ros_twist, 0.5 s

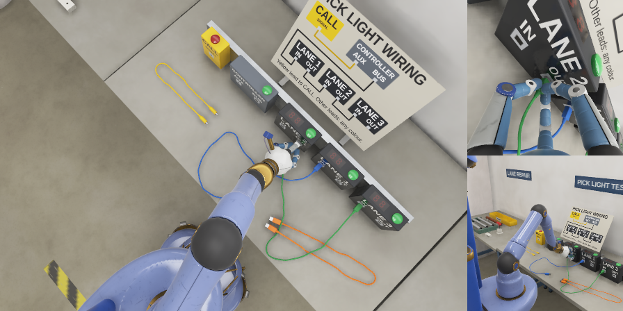R 680 113 62, 79 -3 -61, 25 -89 37, 5, tips 0 -14 145, 2 1 139, -13 8 146. Base. Camera 391 88 1143, 11 13 -98, 72 -69 -1

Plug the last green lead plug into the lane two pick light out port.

twist: {linear: {x: 0.017, y: -0.001, z: 0.001}, angular: {x: 0.00, y: 0.00, z: 0.00}}
gripper: {position: 0.000}
thumb: {thumb_x: 0.000, thumb_y: 0.004, thumb_z: -0.002}
index: {index_x: -0.002, index_y: -0.002, index_z: -0.003}
middle: {middle_x: 0.009, middle_y: 0.002, middle_z: -0.005}
cmd_vel: {linear: {x: 0.000, y: 0.000}, angular: {z: 0.000}}
